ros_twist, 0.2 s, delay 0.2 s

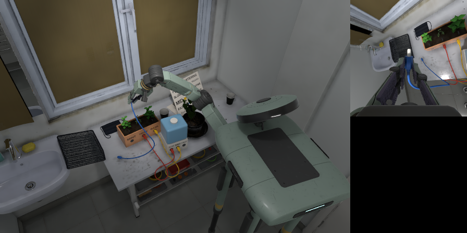R 596 485 494, 35 48 -80, -2 -85 -52, 16. Base. Camera -490 600 1404, 68 -22 -70, -31 -95 0

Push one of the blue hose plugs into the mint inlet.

twist: {linear: {x: -0.084, y: 0.071, z: -0.245}, angular: {x: -0.38, y: 0.17, z: 0.27}}
gripper: {position: 0.000}
cmd_vel: {linear: {x: 0.000, y: 0.000}, angular: {z: 0.00}}
